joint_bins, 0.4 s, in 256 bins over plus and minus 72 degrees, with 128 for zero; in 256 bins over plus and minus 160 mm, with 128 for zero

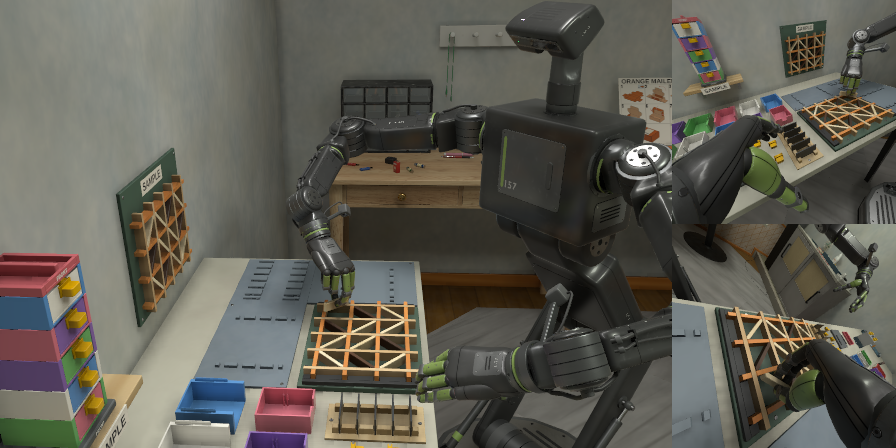R joints 80 55 -98 92 123 -53 -77, 458 -190 56, 8 7 -99, -11 99 6, 3, tips 15 37 124, 24 55 126, 6 55 125, -9 36 62, -21 40 53. L joints 58 51 -48 66 117 -76 -34, 534 271 146, -26 -46 -85, -70 70 -16, 96, tips 15 12 123, 21 -106 124, 4 -106 125, -13 -107 122, -28 -104 102. Torso joints 416. Base. Camera 1103 816 731, -50 -78 -38, -84 54 -2

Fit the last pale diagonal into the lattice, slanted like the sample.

128 127 128 127 128 127 128 0 128 128 128 128 128 128 128 128 128 128 128 128 128 128 128 128 128 128 128 128 128 128 255 128 128 128 128 128 128 128 128 128 128 128 128 128 128 128 128 128 128 128
